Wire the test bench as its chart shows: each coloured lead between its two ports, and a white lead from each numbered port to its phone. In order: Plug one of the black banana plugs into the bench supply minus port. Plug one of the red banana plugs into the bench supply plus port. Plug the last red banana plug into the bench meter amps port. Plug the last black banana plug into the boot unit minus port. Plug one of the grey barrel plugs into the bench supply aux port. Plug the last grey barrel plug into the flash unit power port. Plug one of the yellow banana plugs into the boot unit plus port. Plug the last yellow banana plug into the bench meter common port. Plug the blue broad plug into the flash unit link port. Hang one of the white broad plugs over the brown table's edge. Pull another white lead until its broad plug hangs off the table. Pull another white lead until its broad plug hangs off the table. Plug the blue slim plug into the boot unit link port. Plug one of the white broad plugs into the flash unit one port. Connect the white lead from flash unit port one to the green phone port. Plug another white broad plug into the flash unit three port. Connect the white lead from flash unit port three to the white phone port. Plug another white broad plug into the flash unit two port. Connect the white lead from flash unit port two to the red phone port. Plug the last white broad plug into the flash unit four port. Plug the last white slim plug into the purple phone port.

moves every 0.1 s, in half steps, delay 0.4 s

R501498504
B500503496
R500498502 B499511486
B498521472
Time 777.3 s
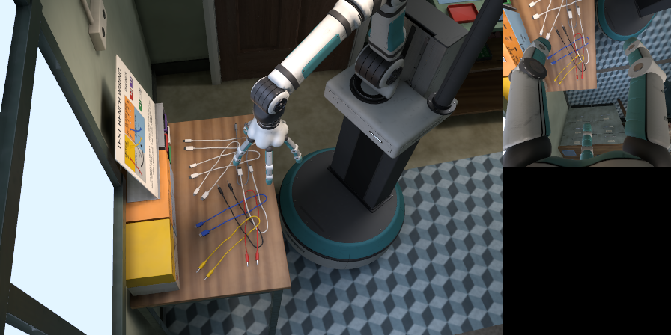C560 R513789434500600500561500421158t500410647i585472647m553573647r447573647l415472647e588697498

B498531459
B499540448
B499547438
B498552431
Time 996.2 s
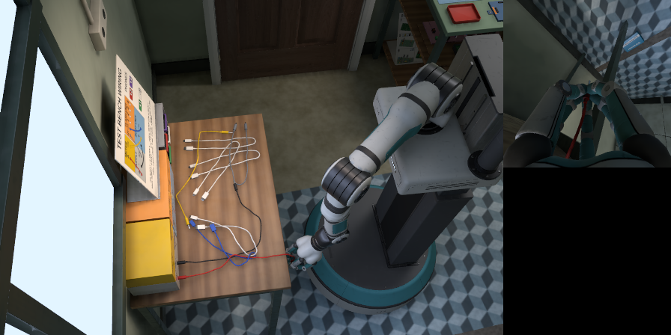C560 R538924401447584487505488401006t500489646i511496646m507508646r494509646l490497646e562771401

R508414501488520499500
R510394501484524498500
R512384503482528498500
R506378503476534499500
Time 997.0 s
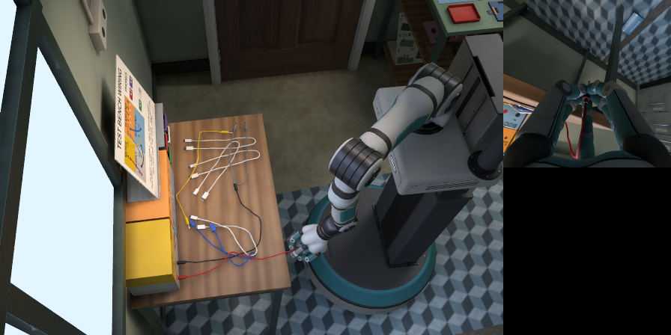C560 R540893401446583487478471407006t500489646i511497646m507508646r494509646l490497646e564740400

R425464485439574506500
R421468484437572506500
R423470484435570506500
R423470484433568506500
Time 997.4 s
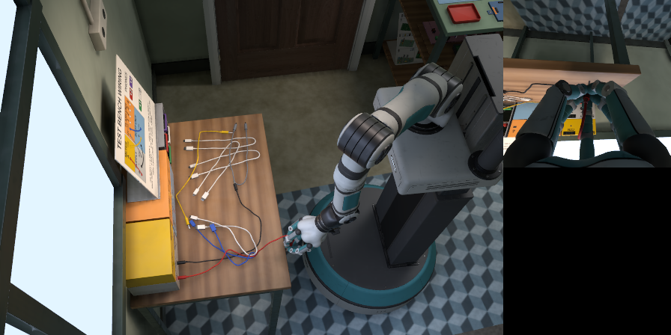C560 R530877399438577486441443443006t500489646i511497646m507508646r494509646l490497646e565726405

R423470486431568505500
R423470484429564507500
R423470484427562507500
R423470484424560509500
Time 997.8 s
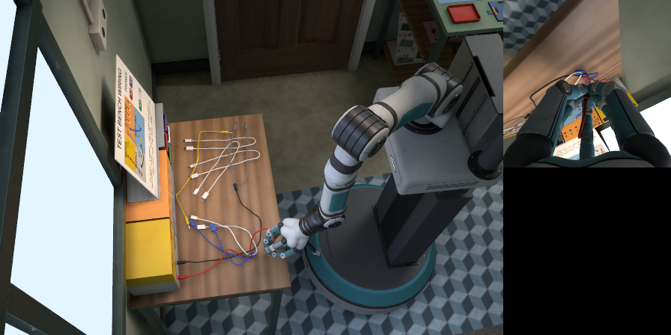C560 R514871395429569486430429503006t500489646i511497646m507508646r494509646l490497646e563726408

R423470484424558509500
R423470484422554508500
R423470484420550510500
R423474486424546511500
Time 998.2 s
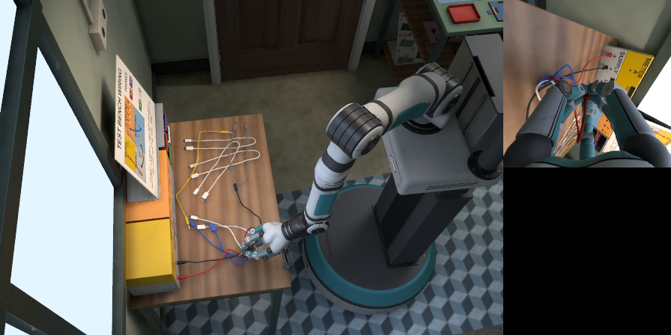C560 R497865391420559488451448569006t500489646i511497646m507508646r494509646l490497646e561727410

R425480487434538510500
R429490489453526506500
R434500494473514505500
R440508495488506502500
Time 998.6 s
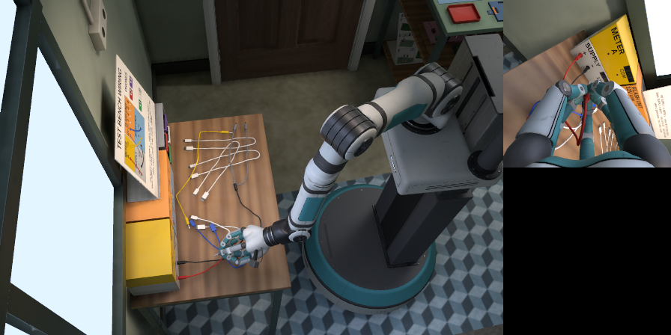C560 R479858387412547490487497599006t500489646i511497646m507508646r494509646l490497646e558730412

R444512495
R454510498
R466508500
R482502500
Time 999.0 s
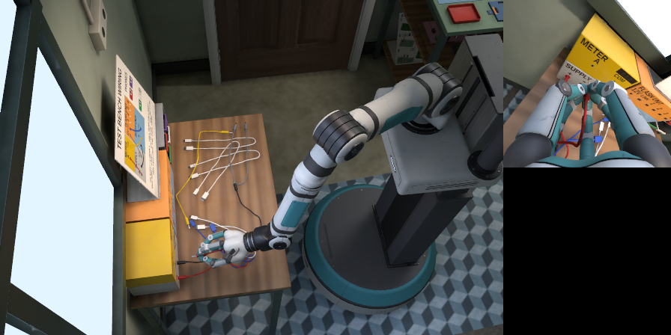C560 R462858385409541492504528596006t500489646i511497646m507508646r494509646l490497646e553739414

hold
hold
hold
R502498502
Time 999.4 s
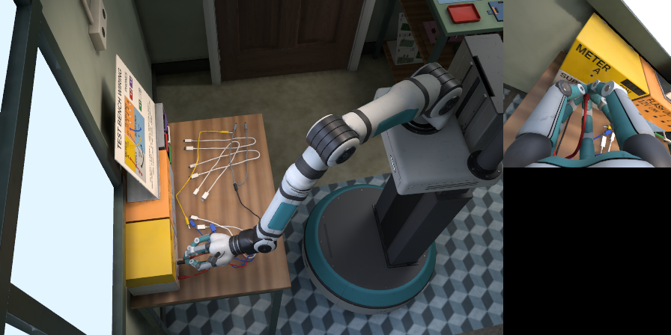C560 R453860384409541492504528596006t500489646i511497646m507508646r494509646l490497646e551744415

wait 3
R500500502499500510500
R496502503498502518500
R494504503498502520500
R492502501498502520500
R492500501
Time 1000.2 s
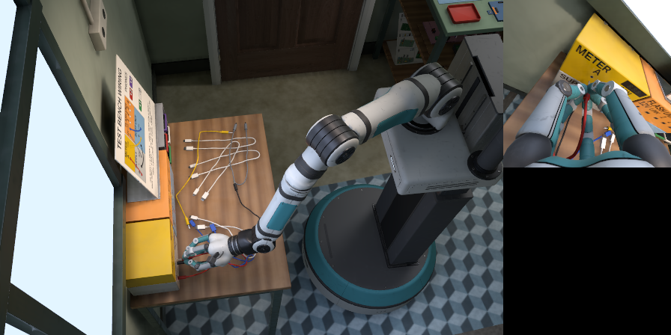C560 R453860384409540492504528596006t500489646i511497646m507508646r494509646l490497646e551746415

R492498501500500504500
R492498503
R492498503
R490496501
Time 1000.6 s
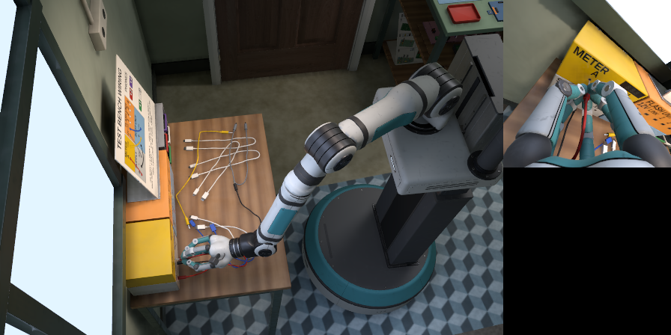C560 R451861384404528493502530595006t500489646i511497646m507508646r494509646l490497646e551752414

R490496501
hold
R496498501
hold
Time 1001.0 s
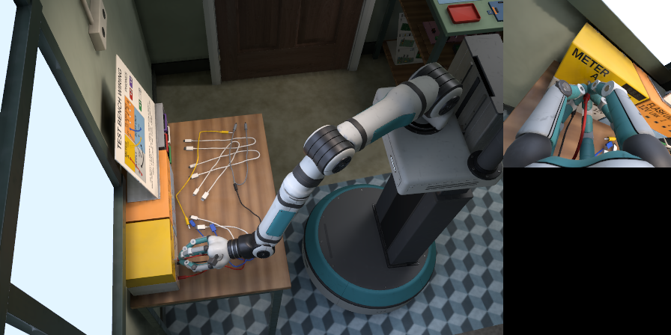C560 R449861383404527493501530595006t500489646i511497646m507508646r494509646l490497646e550754415

hold
R494496503
R490496503
R488496501
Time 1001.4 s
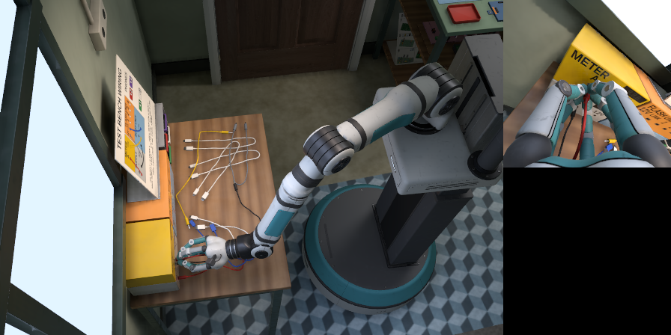C560 R448861383404527493501530595006t500489646i511497646m507508646r494509646l490497646e550755415

R484496500
R482496500r510486489l518505488
R480496501
R484498502
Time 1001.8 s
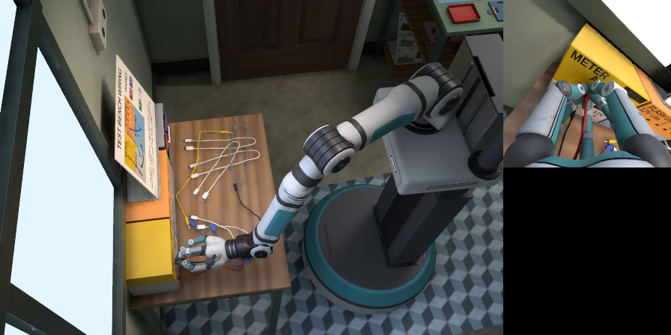C560 R448861383404527493501530595006t500489646i511497646m507508646r494509646l490497646e550755415

hold
hold
R496498501
R504498502t500508496i487504493m491489492r508490493l513504492
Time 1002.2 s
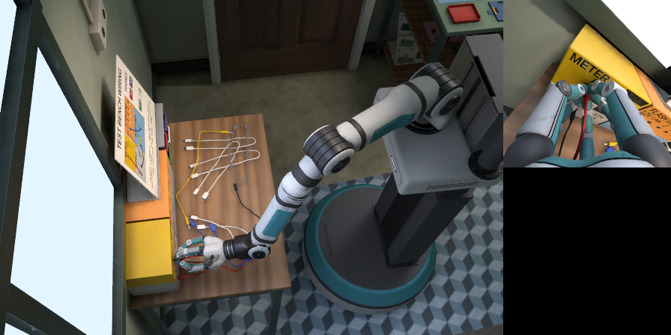C560 R446861383404527493501530595006t500489645i511497646m507508646r494509645l490497646e550756415

Rt500503499i495501498m497496498r503496498l505502498
R501498504t500500499i500500499m500501500r499500500l500501500
Rt500500499i500500499l499500500
Rt500500499i501500499m500501499r500501499
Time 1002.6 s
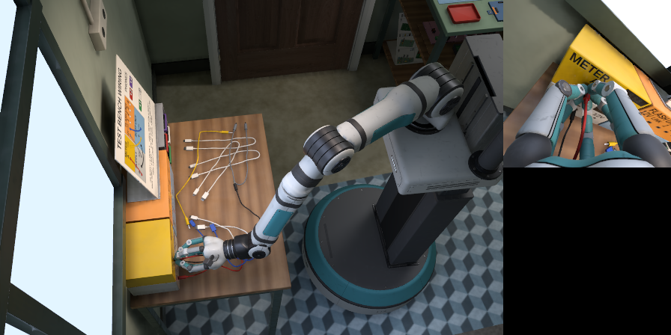C560 R447861383404527493501530595006t500489645i511497646m507508646r494509645l490497646e550756415

R502498502t500499499m500501499r500501499l500500499
Rt500497500i503500500m502502500r499503500l498499499
Rt500493500i507498500m505507500r496506500l492498499
Rt500491501i509497501r495506501l490497500
